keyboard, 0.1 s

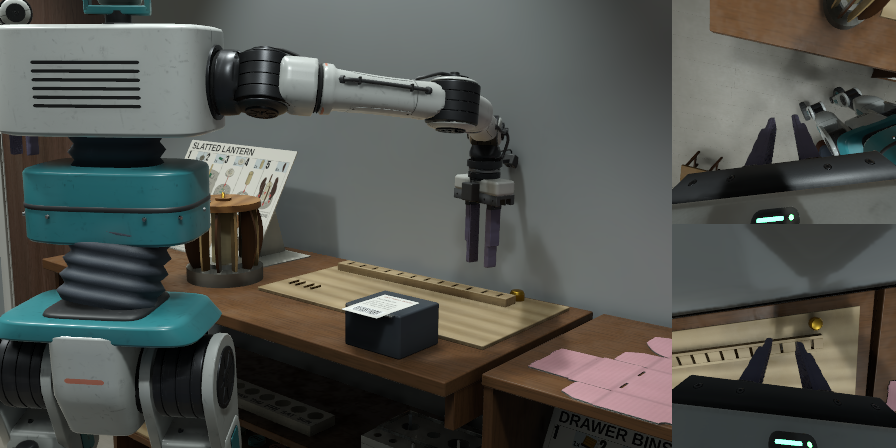R 294 397 1666, -1 100 0, 52 0 -85, 43. L -613 174 1658, 0 100 0, 92 0 -39, 30. Base. Camera 482, 0 19 98, 100 0 0

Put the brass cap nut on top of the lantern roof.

R> d19 f7 s11
